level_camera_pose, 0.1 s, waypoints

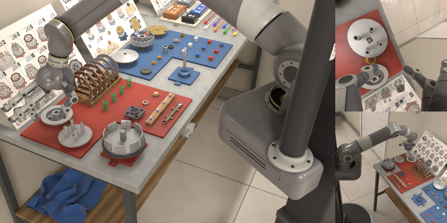R -371 771 977, -26 95 -19, -77 -32 -55, 67, tips 0 -46 175, 30 125 157, 0 44 176, -30 125 157. Base. Camera 862, 0 61 79, 100 -1 0
R407693494474595481423468445067t500500500i500500500m500500500r500500500 B500500500

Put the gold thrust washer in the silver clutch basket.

R409693495476596483422471445053t500502499i500499500m500496499r500499500
